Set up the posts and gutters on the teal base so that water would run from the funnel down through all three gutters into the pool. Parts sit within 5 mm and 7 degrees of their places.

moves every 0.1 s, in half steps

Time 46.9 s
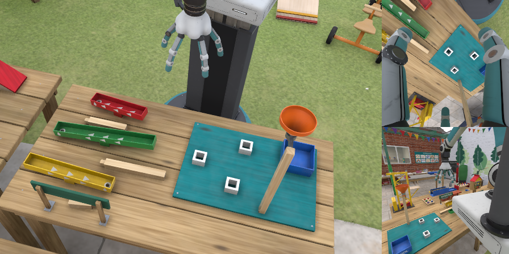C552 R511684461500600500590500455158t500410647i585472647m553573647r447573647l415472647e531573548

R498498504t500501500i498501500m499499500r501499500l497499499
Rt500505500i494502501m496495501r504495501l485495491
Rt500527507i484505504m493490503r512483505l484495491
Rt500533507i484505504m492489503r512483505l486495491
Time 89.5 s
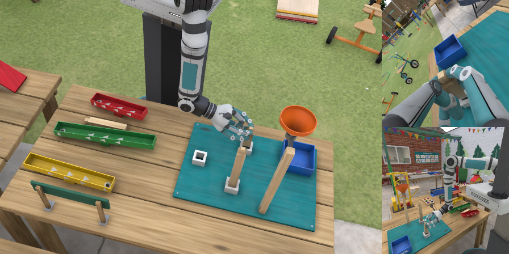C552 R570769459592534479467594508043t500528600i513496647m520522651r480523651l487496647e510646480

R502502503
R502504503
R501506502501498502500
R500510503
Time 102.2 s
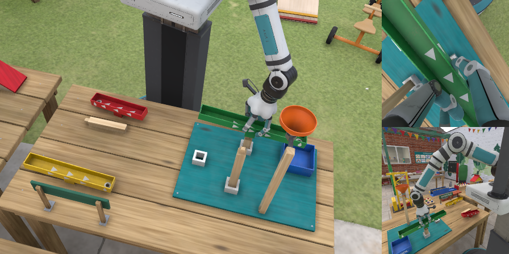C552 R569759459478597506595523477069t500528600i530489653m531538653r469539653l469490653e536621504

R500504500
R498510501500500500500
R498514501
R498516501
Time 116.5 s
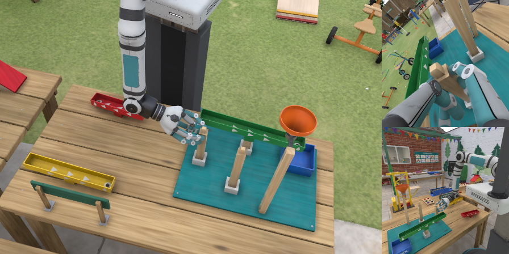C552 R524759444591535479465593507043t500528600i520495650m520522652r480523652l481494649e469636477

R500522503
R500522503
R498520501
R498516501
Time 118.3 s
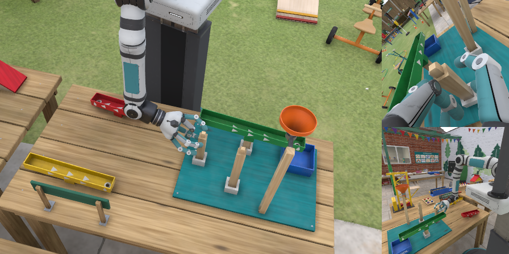C552 R524765444591535479465593507082t500528600i537488647m535548651r464548651l463488647e469643476

Ri505498500m505508497r495508497
Rm506508497r494508497l497499500
hold
R495496504
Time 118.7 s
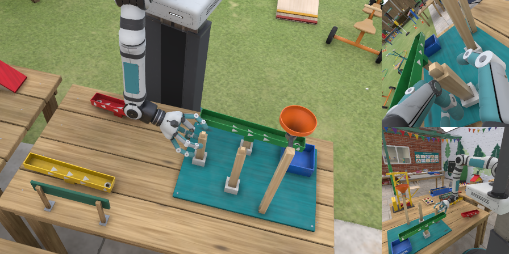C552 R524765444591535479465593507096t500528600i542486647m541556648r459556648l458487647e469643476

R478488508
R457478514500502500500
R431474522501506504500
R413478532502512509500
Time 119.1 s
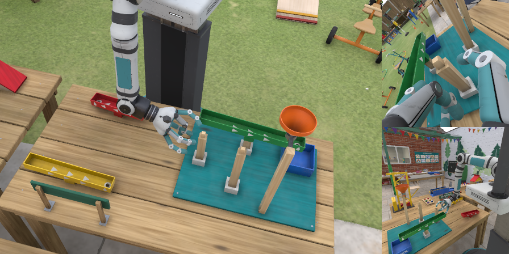C552 R516762447590537477464593508098t500528600i542486647m542558647r458558647l457486647e462638478

R406488549504518517500
R409498565504522527500
R415502576506520533500
R420506579507516538500
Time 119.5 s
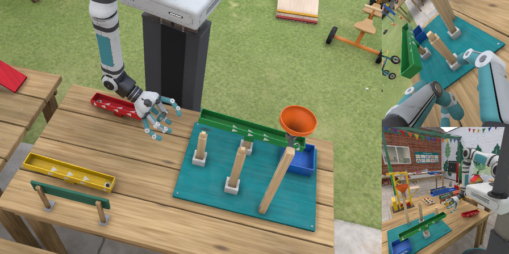C552 R496761459578552466450585517098t500528600i542486647m542558647r458558647l457486647e449627486

R420512579510512541500
R420518577514510543500
R419522575517506543500
R418522573521502542500
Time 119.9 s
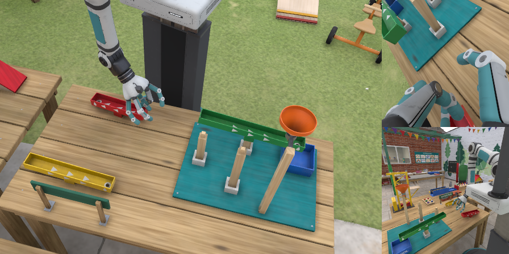C552 R478766475556575466429565528098t500528600i542486647m542558647r458558647l457486647e442616494

R415518573523500538500
R415514573524498537500
R415512570523496535500
R416514565523496532500
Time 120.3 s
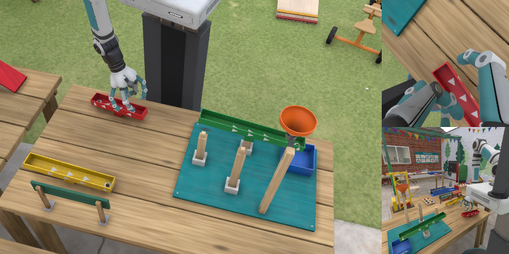C552 R460769490534592480415539535098t500528600i542486647m542558647r458558647l457486647e437610501

R428522555521498527500
R443528541516498520500
R466530525510498512500
R484526512
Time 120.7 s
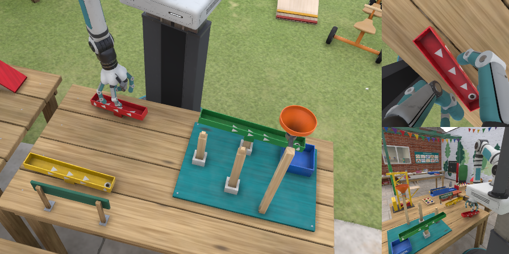C552 R447775499521597491410523537098t500528600i542486647m542558647r458558647l457486647e433612503

R495516504502500503500
hold
hold
hold
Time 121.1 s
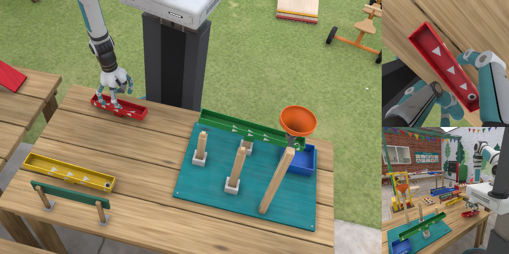C552 R447777500520598492410521538098t500528600i542486647m542558647r458558647l457486647e432614502

R500516500498500501500
R500532500498498501500
R500542500
R500542500
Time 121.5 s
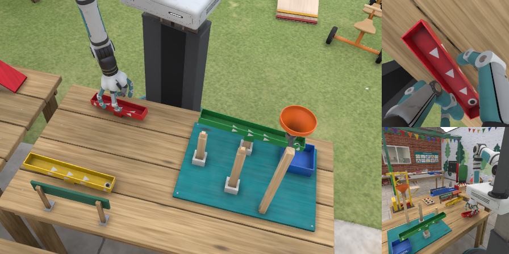C552 R447783499519598492409521537098t500528600i542486647m542558647r458558647l457486647e431620499

R501534502
R501522502
R498510501
hold
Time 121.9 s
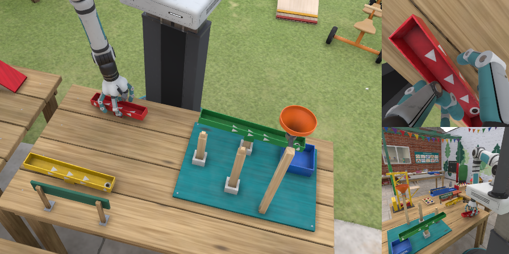C552 R447789499519598492409521537098t500528600i542486647m542558647r458558647l457486647e429626497

hold
hold
Ri490504500m493491500r506492500l510503500
R501498502i492503502m488484500r512484500l508502502
Ri492503502m495494504r505494504l508502502
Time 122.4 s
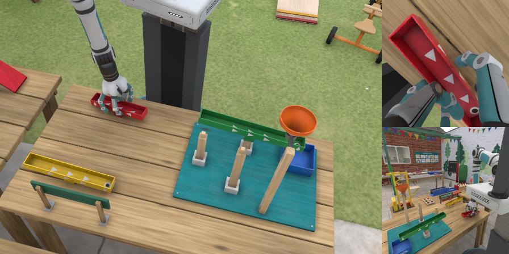C552 R447789499519598492409521537086t500528600i537488648m537550647r463551647l463488648e429626497

Ri492503502m495494504r505494504l508502502
Ri491503501m495494503r505494503l508503501
Ri490503500m492489501r508489501l510503500
Ri489503499m492488501r508488501l510504500
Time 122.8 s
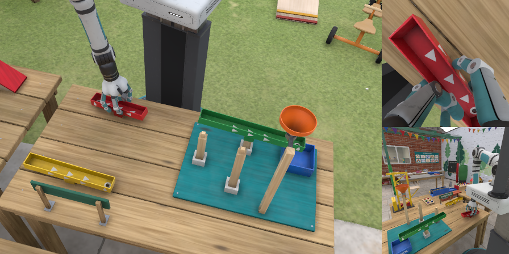C552 R447789499519598492409521537074t500528600i531490651m531543651r468543651l468490651e429626497

Ri487504498m491489500r509489500l511504499
Ri486504497m490489500r510490500l513505497
Rm491492499r509493499
Rm491494499r509494499l513504496
Rm491495499r509495499
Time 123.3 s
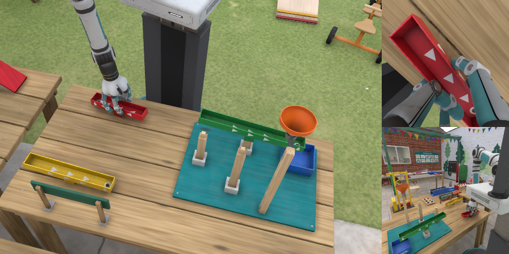C552 R447788499519598492409521537069t500528600i530489652m531538653r469539652l469489652e429626498

R501498502
R502476499
R507452492501502502500
R522434467505510509500
